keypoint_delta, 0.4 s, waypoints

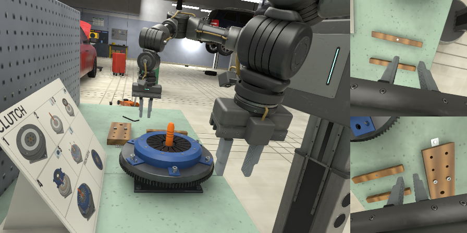R -88 281 915, 0 100 0, -99 0 -12, 20. L 125 194 374, -3 98 17, 99 1 15, 40. Base. Camera 406, 3 29 96, 99 -12 0

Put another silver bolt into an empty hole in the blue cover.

R428521554499501502499500500 L501500500 B500500500
